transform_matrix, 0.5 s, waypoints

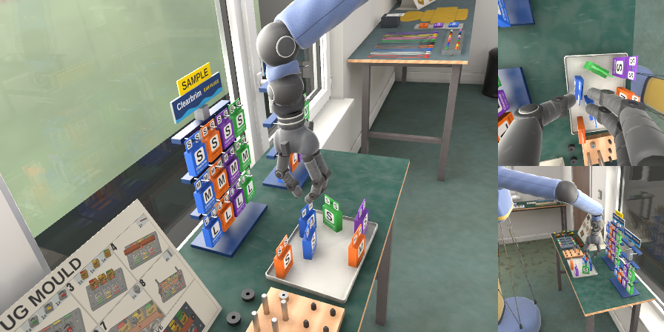R 754 -197 132, -12 1 -99, -99 0 12, 17, tips 0 -20 176, 15 19 178, -15 19 178. Base. Camera 325 494 692, 57 -65 -50, -80 -59 -13
matrix: 0.004 -0.993 -0.122 0.754 -1.000 -0.005 0.007 -0.197 -0.007 0.122 -0.993 0.132; gripper: 0.017; thumb: 0.000 -0.020 0.176; index: 0.015 0.019 0.178; middle: -0.015 0.019 0.178
base: 0.000 0.000 0.000

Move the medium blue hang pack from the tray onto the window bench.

matrix: -0.005 -0.992 -0.122 0.752 -1.000 0.004 0.009 -0.198 -0.008 0.122 -0.992 0.093; thumb: 0.000 -0.021 0.176; index: 0.015 0.020 0.178
